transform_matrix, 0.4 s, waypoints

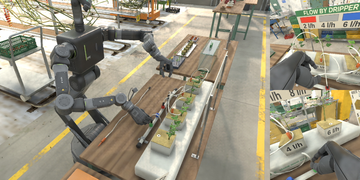R 595 -161 88, 44 58 -68, 78 -63 -4, 0, tips 15 38 125, 17 55 126, 7 44 69, -10 41 62, -21 40 56. L 591 88 262, 24 -40 -88, -85 -52 0, 11, tips 15 -28 125, 15 -65 126, 6 -44 74, -10 -41 66, -21 -39 60. Base. Camera 953 -1012 917, -40 73 -56, 88 47 -1
right matrix: 0.448 0.777 0.442 0.595 0.513 -0.628 0.585 -0.161 0.732 -0.035 -0.680 0.088; gripper: 0.000; thumb: 0.015 0.038 0.125; index: 0.017 0.055 0.126; middle: 0.007 0.044 0.069; ring: -0.010 0.041 0.062; little: -0.021 0.040 0.056
left matrix: 0.459 -0.855 0.243 0.591 -0.755 -0.519 -0.401 0.088 0.469 0.000 -0.883 0.262; gripper: 0.011; thumb: 0.015 -0.028 0.125; index: 0.015 -0.065 0.126; middle: 0.006 -0.044 0.074; ring: -0.010 -0.041 0.066; little: -0.021 -0.039 0.060
base: 0.000 0.000 0.000

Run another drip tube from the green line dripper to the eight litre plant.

right matrix: 0.450 0.777 0.440 0.592 0.515 -0.628 0.584 -0.163 0.730 -0.036 -0.683 0.072; thumb: 0.016 0.047 0.122; index: 0.018 0.046 0.123; middle: 0.007 0.044 0.070
left matrix: 0.459 -0.854 0.244 0.591 -0.753 -0.520 -0.403 0.088 0.472 0.001 -0.882 0.262; thumb: 0.015 -0.029 0.124; index: 0.015 -0.065 0.125
base: 0.000 0.000 0.001
